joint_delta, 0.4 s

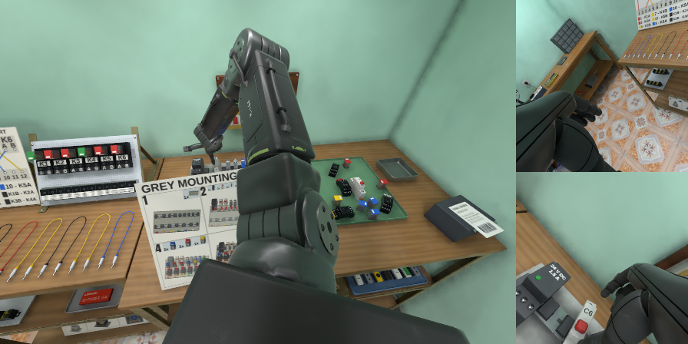R joints -36 121 -21 92 51 -31 117, 412 -644 902, 0 -9 -100, 47 -88 8, 38, tips 13 4 105, 13 74 105, 5 36 62, -8 34 56, -18 33 50. L joints 141 61 -123 114 87 -68 52, 507 257 1162, 0 0 -100, -100 0 0, 81, tips 13 10 103, 18 -89 104, 3 -90 105, -11 -90 102, -24 -88 86. Torso joints 730. Base. Head -75 43. Camera 74 -81 1406, 19 -71 -68, -97 -26 0

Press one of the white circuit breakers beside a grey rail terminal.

R446462555480455479516501t500500500i500500500m500500500l501500499 B500500500
